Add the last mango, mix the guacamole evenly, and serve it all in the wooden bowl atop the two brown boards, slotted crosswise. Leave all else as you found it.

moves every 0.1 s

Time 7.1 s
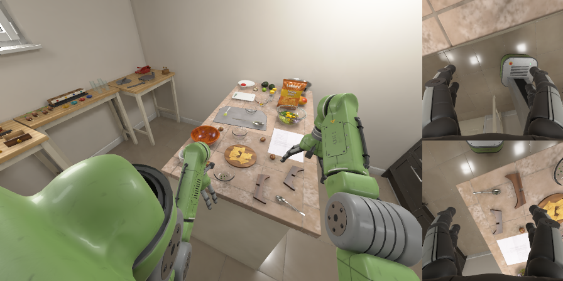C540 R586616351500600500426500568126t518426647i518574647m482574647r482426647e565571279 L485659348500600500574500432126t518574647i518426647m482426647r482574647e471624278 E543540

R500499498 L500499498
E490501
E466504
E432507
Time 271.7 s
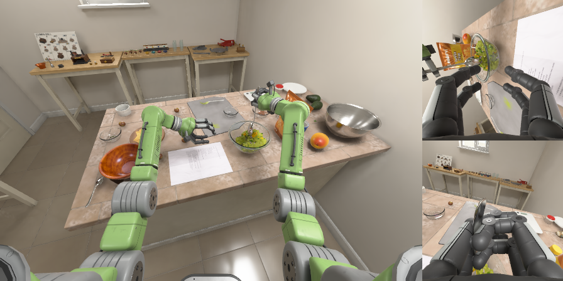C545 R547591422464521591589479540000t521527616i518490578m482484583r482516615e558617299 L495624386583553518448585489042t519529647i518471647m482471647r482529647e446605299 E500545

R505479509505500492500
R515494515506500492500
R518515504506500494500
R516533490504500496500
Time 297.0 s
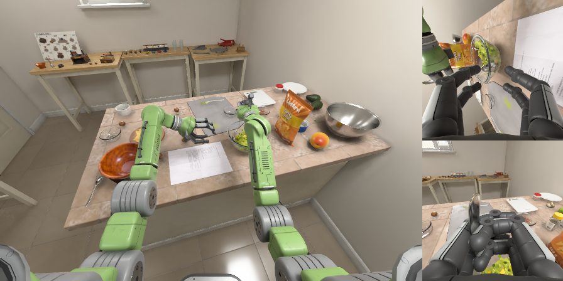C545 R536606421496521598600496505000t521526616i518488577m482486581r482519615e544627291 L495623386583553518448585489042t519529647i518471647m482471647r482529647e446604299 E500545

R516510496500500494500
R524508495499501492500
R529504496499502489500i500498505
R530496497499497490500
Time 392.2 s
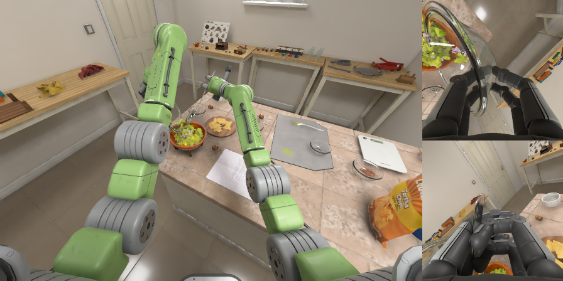C545 R491581431448517584576553537000t520526616i518489579m482486580r482519615e536597306 L436582392449585516415454476000t519504645i518490646m482489647r482504646e459565314 E500545

hold
hold
hold
hold
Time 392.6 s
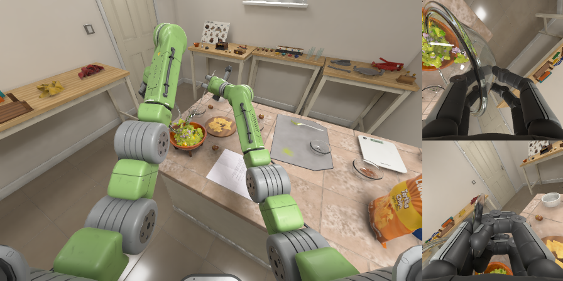C545 R491581431448517584576553537000t521526616i518489579m482486580r482519615e536597306 L436582392449585516415454476000t519504645i518490646m482489647r482504646e459565314 E500545

hold
hold
hold
Lm500545460r500471483
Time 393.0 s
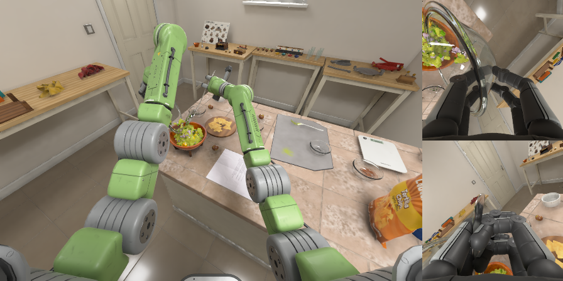C545 R491581431448517584576553537000t521526616i518489579m482486580r482519615e536597306 L436582392449585516415454476000t519504645i518490646m482489647r482504646e459565314 E500545

hold
hold
hold
hold
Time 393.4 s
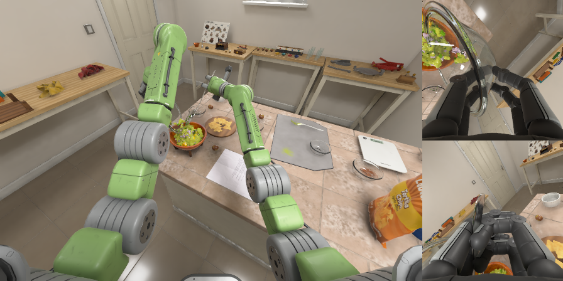C545 R491581431448517584576553537000t520526616i518489579m482486580r482519615e536597306 L436582392449585516415454476000t519504645i518490646m482489647r482504646e459565314 E500545

hold
hold
hold
hold
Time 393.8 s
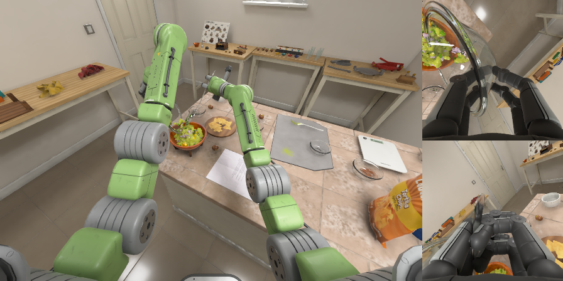C545 R491581431448517584576553537000t521526616i518489579m482486580r482519615e536597306 L436582392449585516415454476000t519504645i518490646m482489647r482504646e459565314 E500545

hold
hold
hold
hold
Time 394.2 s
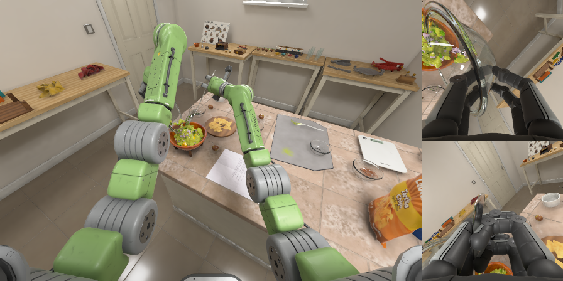C545 R491581431448517584576553537000t521526616i518489579m482486580r482519615e536597306 L436582392449585516415454476000t519504645i518490646m482489647r482504646e459565314 E500545

hold
hold
hold
hold
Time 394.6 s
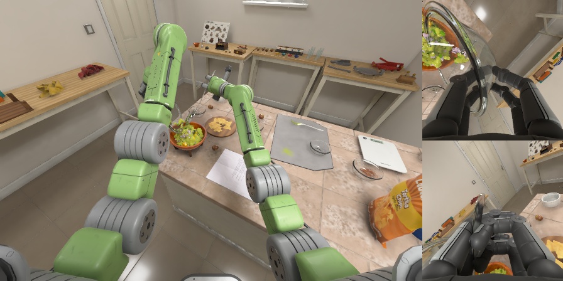C545 R491581431448517584576553537000t520526616i518489579m482486580r482519615e536597306 L436582392449585516415454476000t519504645i518490646m482489647r482504646e459565314 E500545

hold
hold
hold
hold
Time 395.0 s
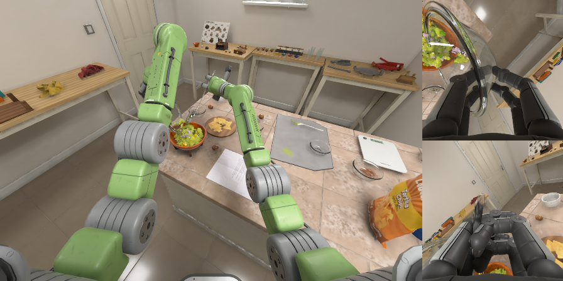C545 R491581431448517584576553537000t521526616i518489579m482486580r482519615e536597306 L436582392449585516415454476000t519504645i518490646m482489647r482504646e459565314 E500545

hold
hold
hold
hold
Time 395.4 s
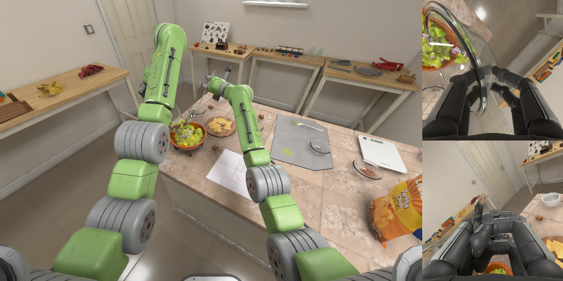C545 R491581431448517584576553537000t521526616i518489579m482486580r482519615e536597306 L436582392449585516415454476000t519504645i518490646m482489647r482504646e459565314 E500545

Lt500471479i500542469m500545459
hold
hold
hold
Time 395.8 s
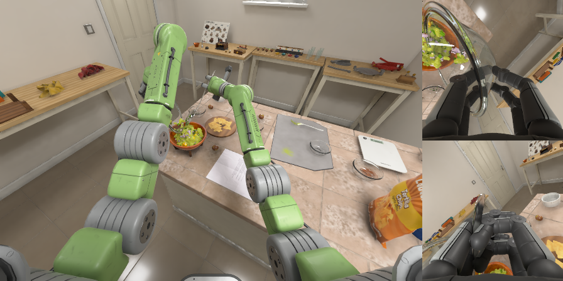C545 R491581431448517584576553537000t520526616i518489579m482486580r482519615e536597306 L436582392449585516415454476000t519504645i518490646m482489647r482504646e459565314 E500545

hold
hold
hold
hold
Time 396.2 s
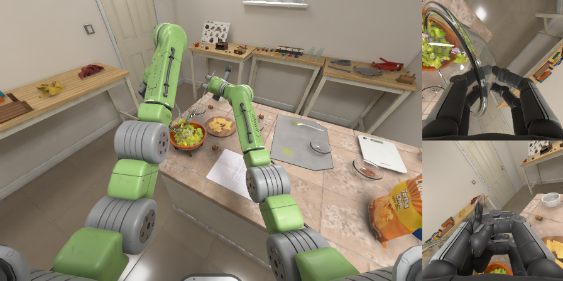C545 R491581431448517584576553537000t521526616i518489579m482486580r482519615e536597306 L436582392449585516415454476000t519504645i518490646m482489647r482504646e459565314 E500545

hold
hold
hold
hold
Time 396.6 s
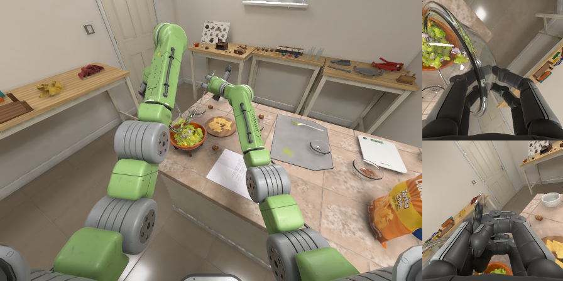C545 R491581431448517584576553537000t521526616i518489579m482486580r482519615e536597306 L436582392449585516415454476000t519504645i518490646m482489647r482504646e459565314 E500545

hold
hold
hold
hold
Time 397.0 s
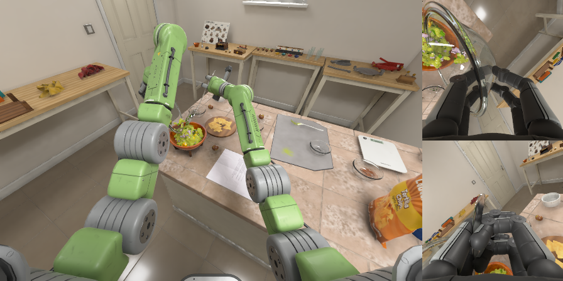C545 R491581431448517584576553537000t520526616i518489579m482486580r482519615e536597306 L436582392449585516415454476000t519504645i518490646m482489647r482504646e459565314 E500545

hold
hold
hold
hold
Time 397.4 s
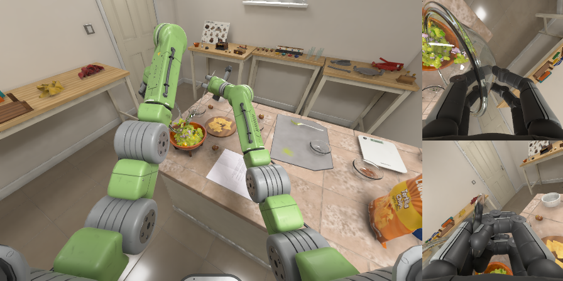C545 R491581431448517584576553537000t521526616i518489579m482486580r482519615e536597306 L436582392449585516415454476000t519504645i518490646m482489647r482504646e459565314 E500545

hold
hold
hold
hold
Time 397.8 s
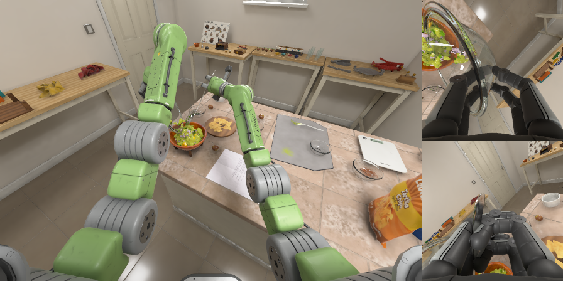C545 R491581431448517584576553537000t521526616i518489579m482486580r482519615e536597306 L436582392449585516415454476000t519504645i518490646m482489647r482504646e459565314 E500545

hold
hold
hold
hold
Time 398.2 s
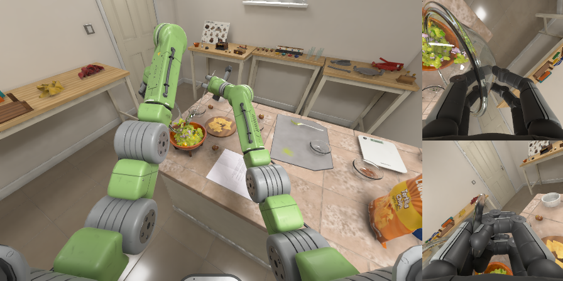C545 R491581431448517584576553537000t520526616i518489579m482486580r482519615e536597306 L436582392449585516415454476000t519504645i518490646m482489647r482504646e459565314 E500545

hold
hold
hold
hold
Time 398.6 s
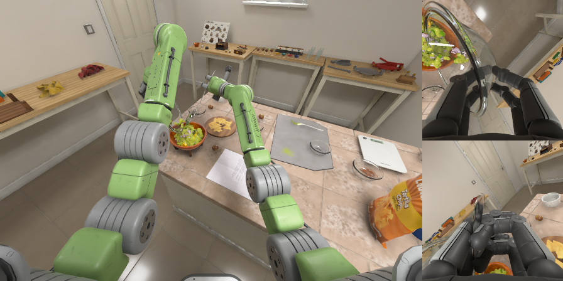C545 R491581431448517584576553537000t521526616i518489579m482486580r482519615e536597306 L436582392449585516415454476000t519504645i518490646m482489647r482504646e459565314 E500545

hold
hold
hold
hold
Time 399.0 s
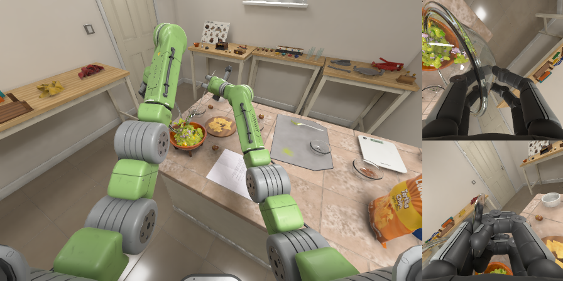C545 R491581431448517584576553537000t521526616i518489579m482486580r482519615e536597306 L436582392449585516415454476000t519504645i518490646m482489647r482504646e459565314 E500545

hold
hold
R497496502501501502500 L501497498500499501500
R493492507501503504500 L501497498500499503500
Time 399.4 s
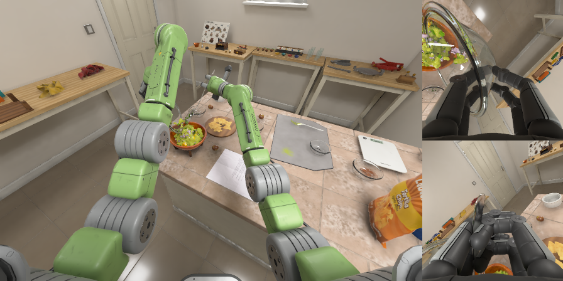C545 R490581433448515584576554537000t520526616i518489579m482486580r482519615e536597307 L436582393448584515416452476000t519504645i518490646m482489647r482504646e459564314 E500545

R489489513501504507500 L501497497
R485486517501505509500 L501497496m500545458
R484483520501506509500 L501497495501500500500
R484483519501506509500 L501497495
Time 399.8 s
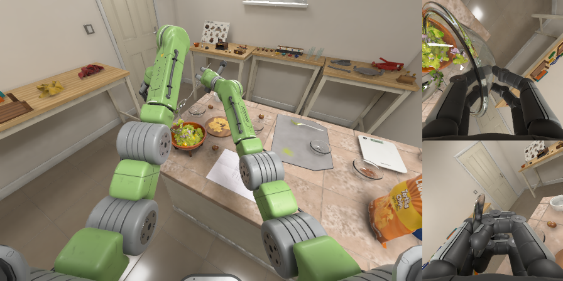C545 R484575441453508588571563532000t521526616i518489579m482486580r482519615e531589312 L436582392446583515417450476000t519504645i518490646m482490646r482504646e460565314 E500545

R481495505501504506500 L501497495
R479511489 L501496495
R477519481 L501496494
R476518480 L502496494
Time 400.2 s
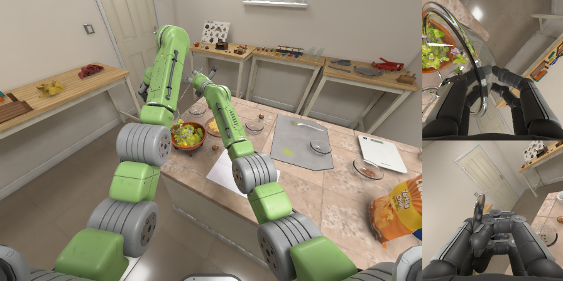C545 R474580438455506589569565531000t521526616i518489579m482486580r482519615e526590310 L436582391446583515417450476000t519504645i518490646m482490646r482504646e460566313 E500545

R474519479501501501500 L502497495
R475520480 L501497496
R487517488501501495500
R503512496501501490500 L501497497
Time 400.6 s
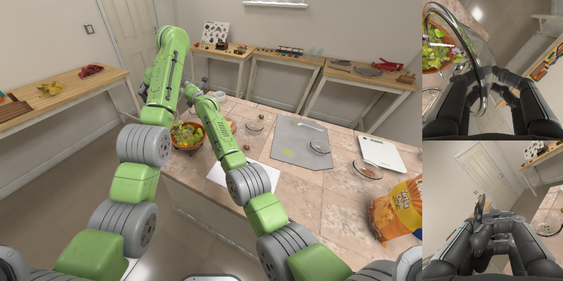C545 R467588433456508589573561531000t520526616i518489579m482486580r482519615e523595305 L436582390446583515417450476000t519504645i518490646m482490646r482504646e460566313 E500545

R515507498501500489500
R523504498501500491500
R530501500501501494500
R534499501
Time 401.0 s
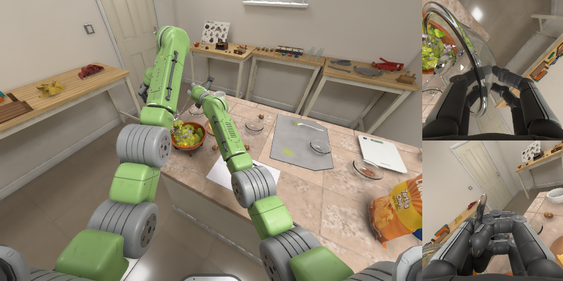C545 R476590433457512590579553531000t521527616i518489579m482486580r482519615e526597304 L436582390446583515417450476000t519504645i518490646m482489646r482504646e460566313 E500545

R536497500501501499500i500495501m500498505
R535494500502501499500i500494499
R531488500i500493498
R524480499502501499500
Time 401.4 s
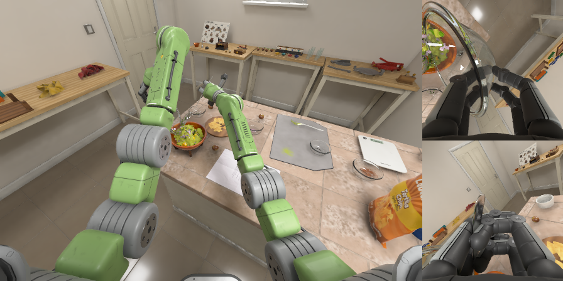C545 R490586434458512590580552530000t521526616i518488579m482486580r482519615e533599304 L436582390446583515417450476000t519504645i518490646m482490646r482504646e460566313 E500545

R509473501501501501500i500493498
R492470505500500504500 L501497498
R477472511498498508500 L500497499
R470481514497497510500 L500497500
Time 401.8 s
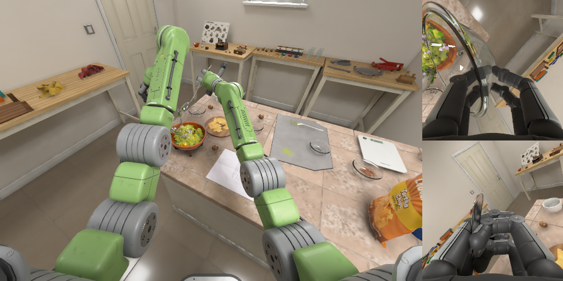C545 R485575438455510589575559531000t520525616i518488579m482486580r482519615e531591308 L436582391446583515417450476000t519504645i518490646m482490646r482504646e460566313 E500545

R471495505498498507500i500497504m500497504 L500498501
R475509494499500503500 L501498500
R477517486 L502496499
R477519483 L502495498
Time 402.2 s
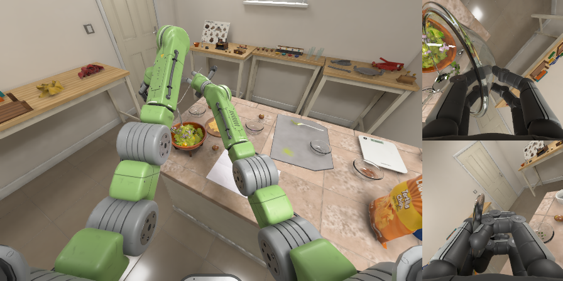C545 R474580436454510588572563530000t520526616i518488579m482486580r482519615e527589308 L436582392446583515417450476000t519504645i518490646m482490646r482504646e460565313 E500545

R476521483501500501500i500496503 L502496499
R476520484i500495502m500496503 L501497500
R488517490500501496500
R502512495500501492500 L501497499
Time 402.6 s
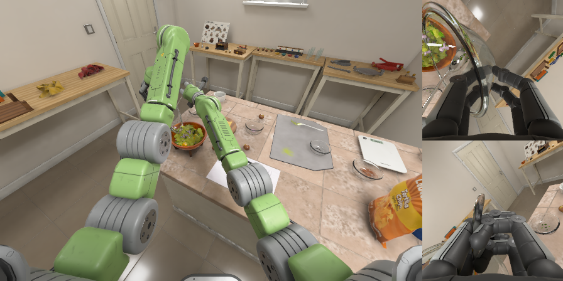C545 R467589431455511588574560531000t520526616i518488579m482486580r482519615e523594304 L436582393446583515417450476000t519504645i518490646m482490646r482504646e460565315 E500545

R516506498501500492500
R526504499501500494500i500496503m500497505
R532502500501501496500i500496502
R534502500501501497500i500495501m500498505
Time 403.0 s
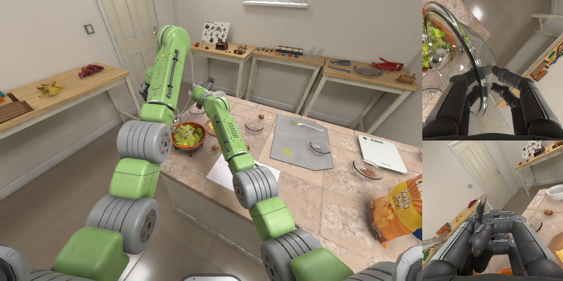C545 R477591432456514589578554530000t521526616i518489579m482486580r482518615e527597303 L436582393446583515417450476000t519504645i518490646m482490646r482504646e460565315 E500545

R535499500i500494500m500498506
R534496500501500498500i500494499
R528488500i500493498
R520481499
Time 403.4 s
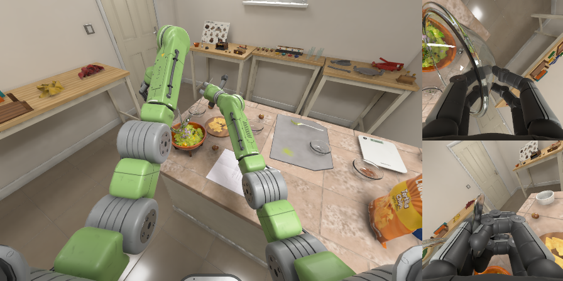C545 R490589433456515589579553530000t520526616i518488579m482486580r482519615e533598303 L436582393446583515417450476000t519504645i518490646m482490646r482504646e460565315 E500545

R511476499i500496503m500497504
R504477498
R501486498
hold
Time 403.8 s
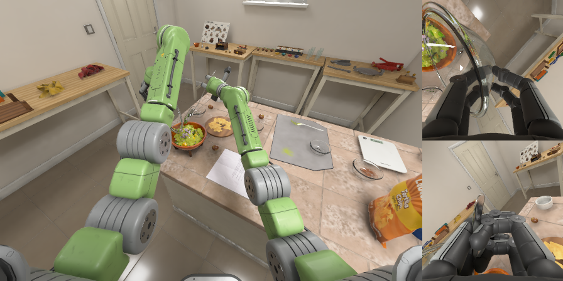C545 R492581433456515589579552531000t520526616i518488579m482486580r482519615e534595304 L436582393446583515417450476000t519504645i518490646m482490646r482504646e460565315 E500545

hold
Ri500495502m500496503
hold
hold
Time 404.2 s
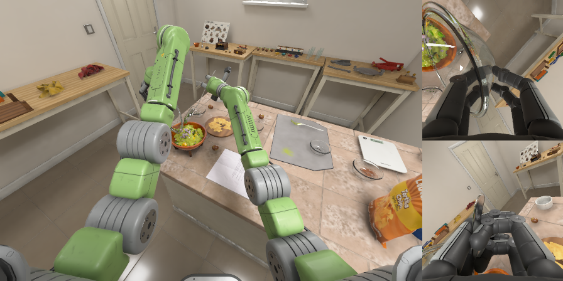C545 R492581433456515589579552531000t520526616i518488579m482486580r482519615e534595304 L436582393446583515417450476000t519504645i518490646m482490646r482504646e460565315 E500545

R501498498 Li500541470r500471482
hold
hold
hold
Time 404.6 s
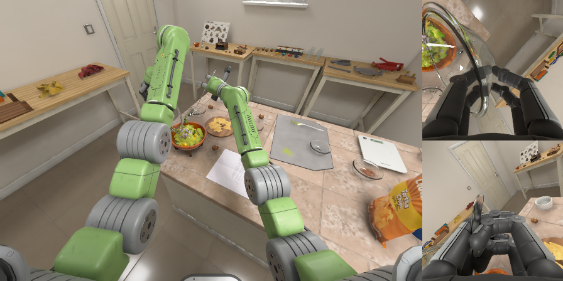C545 R492581433456514589579552531000t520526616i518488579m482486580r482519615e534595304 L436582393446583515417450476000t519504645i518490646m482490646r482504646e460565315 E500545

Lt499473482i500542469m500541470r500462469
Ri500497504m500497505
Ri500496503
hold
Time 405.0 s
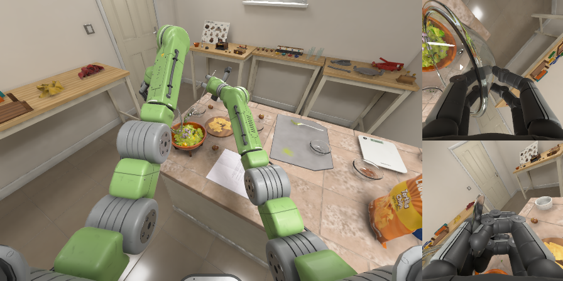C545 R492581433456514589579552531000t521526616i518488578m482486580r482519615e534595304 L436582393446583515417450476000t519504645i518490646m482489647r482503645e460565314 E500545

Rm500497504
Ri500496502
Ri500495502
hold
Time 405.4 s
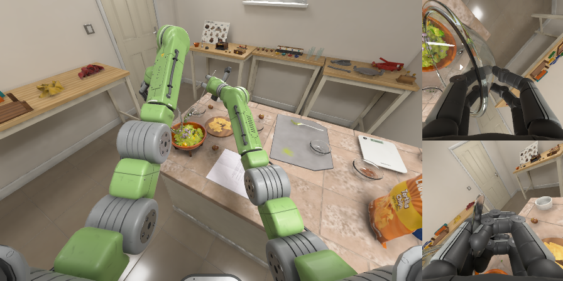C545 R492581433456514589579552531000t520526616i518488579m482486580r482519615e534595304 L436582393446583515417450476000t519504645i518490646m482489647r482503645e460565314 E500545

hold
hold
hold
Lt500473482m500542468r500464471
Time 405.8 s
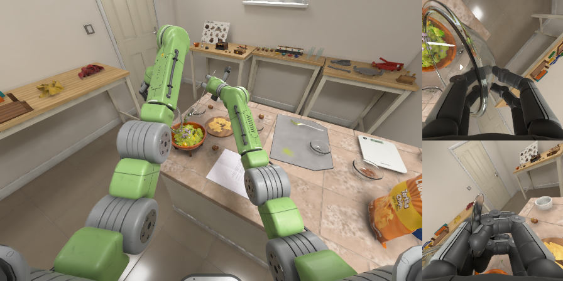C545 R492581433456514589579552531000t520526616i518488578m482486580r482519615e534595304 L436582393446583515417450476000t519504645i518490646m482489647r482503645e460565314 E500545

Ri500497504
hold
Ri500496503
hold
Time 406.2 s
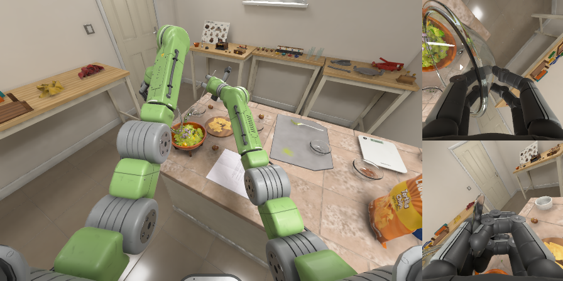C545 R492581433456514589579552531000t521526616i518488578m482486580r482519615e534595304 L436582393446583515417450476000t519504645i518490646m482489647r482503645e460565314 E500545

Ri500495502
hold
hold
Ri500496503
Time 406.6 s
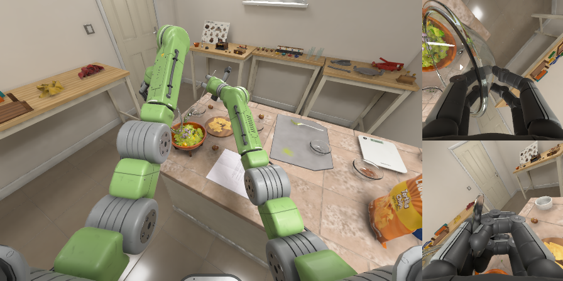C545 R492581433456514589579552531000t520526616i518488578m482486580r482519615e534595304 L436582393446583515417450476000t519504645i518490646m482489647r482503645e460565314 E500545

hold
hold
Ri500496502
hold
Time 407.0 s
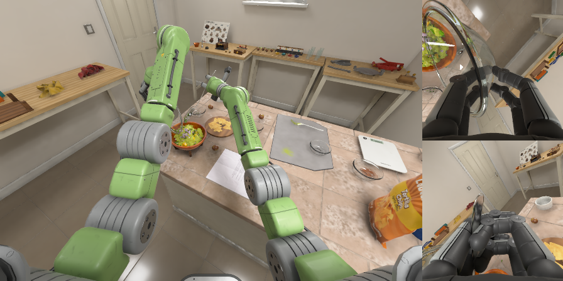C545 R492581433456514589579552531000t521526616i518488578m482486580r482519615e534595304 L436582393446583515417450476000t519504645i518490646m482489647r482503645e460565314 E500545

Ri500495501m500496503
hold
hold
hold
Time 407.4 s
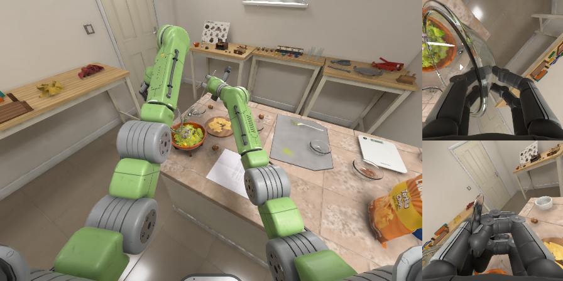C545 R492581433456514589579552531000t520526616i518488578m482486580r482519615e534595304 L436582393446583515417450476000t519504645i518490646m482489647r482503645e460565314 E500545

hold
hold
hold
hold
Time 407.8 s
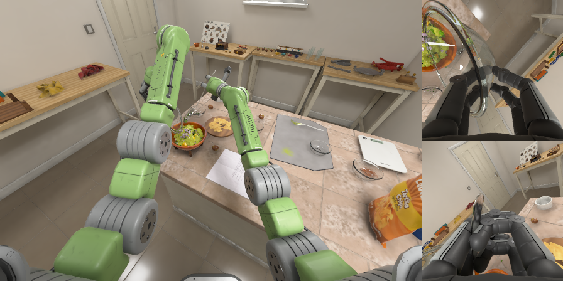C545 R492581433456514589579552531000t520526616i518488578m482486580r482519615e534595304 L436582393446583515417450476000t519504645i518490646m482489647r482503645e460565314 E500545

hold
hold
hold
hold
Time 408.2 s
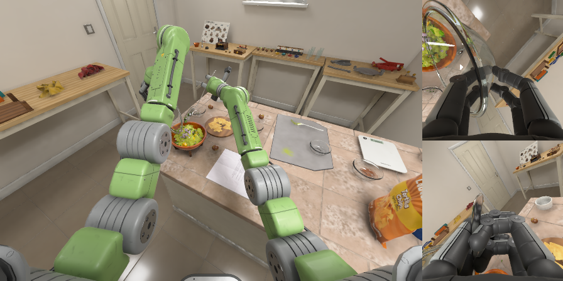C545 R492581433456514589579552531000t520526616i518488578m482486580r482519615e534595304 L436582393446583515417450476000t519504645i518490646m482489647r482503645e460565314 E500545

hold
hold
Lm500543467r500464472
hold
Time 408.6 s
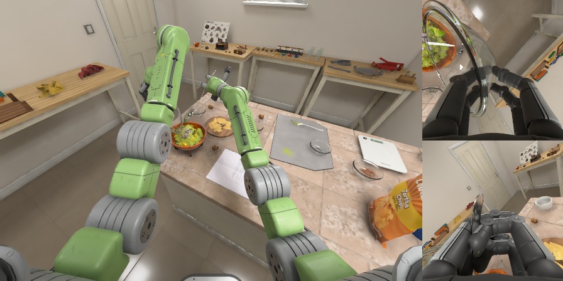C545 R492581433456514589579552531000t520526616i518488578m482486580r482519615e534595304 L436582393446583515417450476000t519504645i518490646m482489647r482503645e460565314 E500545

hold
hold
hold
hold
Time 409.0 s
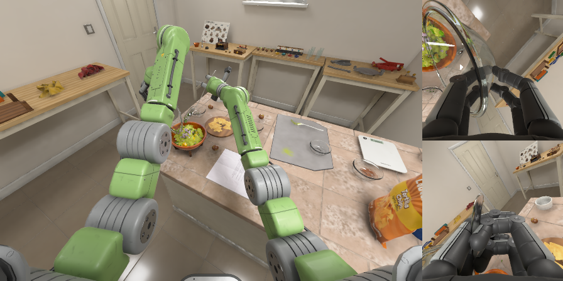C545 R492581433456514589579552531000t520526616i518488578m482486580r482519615e534595304 L436582393446583515417450476000t519504645i518490646m482489647r482503645e460565314 E500545

hold
hold
hold
hold
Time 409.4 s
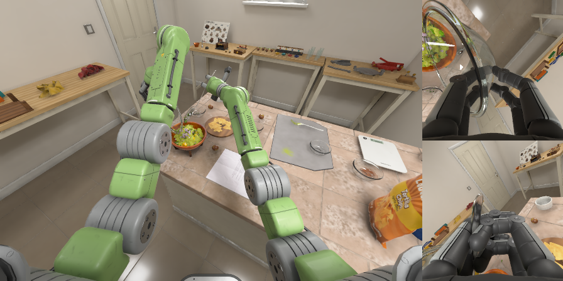C545 R492581433456514589579552531000t520526616i518488578m482486580r482519615e534595304 L436582393446583515417450476000t519504645i518490646m482489647r482503645e460565314 E500545

hold
hold
hold
hold
